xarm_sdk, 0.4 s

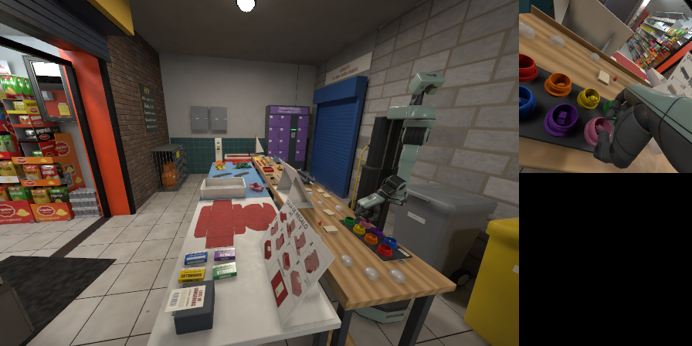R 273 -400 37, 0 0 -100, -23 -97 0, 14, tips 22 33 128, 24 79 130, 8 52 89, -13 49 79. Base. Camera 1046 -1124 565, -95 14 -28, 14 99 2
arm.set_servo_cartesian([272.9, -399.9, 37.5, 179.8, -0.1, -13.1])
arm.set_gripper_position(102)
arm.move_thumb(22.2, 33.0, 128.4)
arm.move_index(23.6, 79.5, 130.3)
arm.move_middle(7.5, 52.4, 88.8)
arm.move_ring(-13.3, 48.6, 79.3)
base.move(0.0, 0.0, 0.0)

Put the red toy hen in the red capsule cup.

arm.set_servo_cartesian([270.2, -408.5, 54.5, 179.8, -0.1, -12.1])
arm.set_gripper_position(165)
arm.move_thumb(22.3, 27.1, 128.3)
arm.move_index(22.6, 85.5, 130.3)
arm.move_middle(7.4, 52.5, 88.9)
arm.move_ring(-13.3, 48.6, 79.6)
base.move(0.1, 0.0, 0.0)
